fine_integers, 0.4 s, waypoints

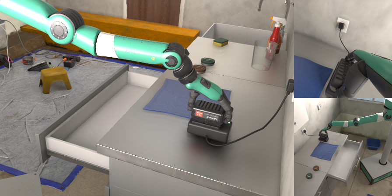R 848 -456 234, 19 19 -96, 70 -72 0, 119, tips 24 -6 153, 32 137 149, 6 131 154. Camera 244 -1269 815, 36 80 -48, 92 -38 5
84844,-45586,23414,-27910,-11294,-3854,11900,2352,-625,15265,3164,13741,14929,604,13060,15388

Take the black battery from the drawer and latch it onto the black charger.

84279,-46464,22096,-28664,-8987,-3863,10524,2336,1975,15461,2942,10945,15656,522,11439,15572
